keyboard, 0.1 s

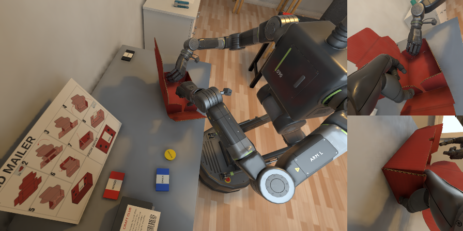R 54 713 731, -71 69 -18, 21 -3 -98, 6, tips 16 37 123, 21 58 124, 4 57 125, -13 56 121, -28 57 109. L 120 596 497, -8 98 20, 37 22 -90, 28, tips 15 -17 124, 15 -76 125, 7 -44 74, -10 -40 66, -21 -39 60. Base. Camera 1503, 9 83 55, 99 -10 0

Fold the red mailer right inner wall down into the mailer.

R> w1 x6 L> f12 w20 k3 q3 l2 z13
